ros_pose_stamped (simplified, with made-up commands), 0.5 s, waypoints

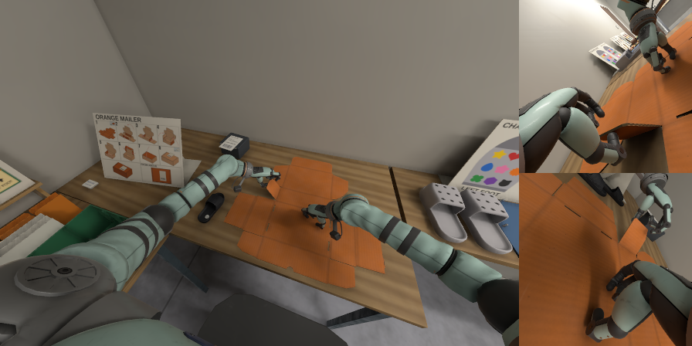R 481 -34 820, 0 0 -100, 46 89 0, 19, tips 14 17 90, 14 61 91, 5 37 62. L 570 150 879, 22 -40 -89, -42 79 -46, 18, tips 16 -19 89, 14 -62 91, 5 -36 63. Base. Camera 107 29 1426, 65 25 -71, 33 -94 -2
right_pose: {position: {x: 0.4807, y: -0.0345, z: 0.8200}, orientation: {x: -0.239, y: -0.971, z: 0.001, w: 0.002}}
right_gripper: {position: 0.0192}
right_thumb: {thumb_x: 0.0136, thumb_y: 0.0168, thumb_z: 0.0904}
right_index: {index_x: 0.0139, index_y: 0.0608, index_z: 0.0907}
right_middle: {middle_x: 0.0051, middle_y: 0.0366, middle_z: 0.0623}
left_pose: {position: {x: 0.5703, y: 0.1501, z: 0.8787}, orientation: {x: -0.234, y: 0.943, z: -0.229, w: 0.057}}
left_gripper: {position: 0.0180}
left_thumb: {thumb_x: 0.0159, thumb_y: -0.0188, thumb_z: 0.0894}
left_index: {index_x: 0.0136, index_y: -0.0622, index_z: 0.0913}
left_middle: {middle_x: 0.0051, middle_y: -0.0365, middle_z: 0.0626}
base: {forward: 0.0000, left: 0.0000, turn_left: 0.000}

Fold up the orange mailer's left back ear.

right_pose: {position: {x: 0.4802, y: -0.0365, z: 0.8085}, orientation: {x: -0.239, y: -0.971, z: 0.009, w: 0.003}}
right_gripper: {position: 0.0248}
right_thumb: {thumb_x: 0.0135, thumb_y: 0.0168, thumb_z: 0.0908}
right_index: {index_x: 0.0119, index_y: 0.0708, index_z: 0.0957}
right_middle: {middle_x: 0.0051, middle_y: 0.0366, middle_z: 0.0624}
left_pose: {position: {x: 0.5720, y: 0.1023, z: 0.8897}, orientation: {x: -0.236, y: 0.949, z: -0.203, w: 0.051}}
left_gripper: {position: 0.0184}
left_thumb: {thumb_x: 0.0143, thumb_y: -0.0180, thumb_z: 0.0905}
left_index: {index_x: 0.0133, index_y: -0.0625, index_z: 0.0910}
left_middle: {middle_x: 0.0051, middle_y: -0.0365, middle_z: 0.0627}
base: {forward: 0.0000, left: 0.0001, turn_left: 0.000}
